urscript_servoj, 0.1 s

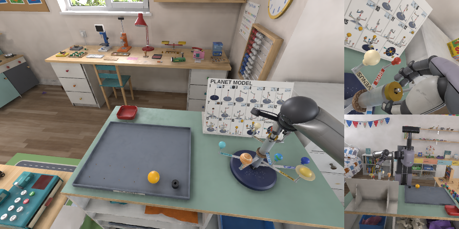R joints 116 90 79 114 -120 -93 71, 436 -418 1033, 0 0 -100, 61 -79 0, 34, tips 13 16 105, 20 63 105, 6 62 105, -9 34 55. Torso joints 757. Base. Head -8 41. Camera 134 -14 1439, 75 -10 -65, -14 -99 0
servoj([2.0222, 1.5697, 1.3822, 1.9875, -2.0925, -1.6309, 1.2465])
rq_move(148)
set_thumb([0.013, 0.016, 0.105])
set_index([0.020, 0.063, 0.105])
set_middle([0.006, 0.062, 0.105])
set_ring([-0.009, 0.034, 0.055])
set_torso([0.757])
set_base([0.000, 0.000, 0.0000])
set_head([-0.1391, 0.7137])

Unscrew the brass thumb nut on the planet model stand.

servoj([2.0235, 1.5727, 1.3829, 1.9879, -2.0889, -1.6235, 1.2335])
rq_move(182)
set_thumb([0.013, 0.022, 0.105])
set_index([0.020, 0.058, 0.105])
set_middle([0.006, 0.058, 0.105])
set_ring([-0.008, 0.034, 0.055])
set_base([0.000, 0.000, 0.0002])
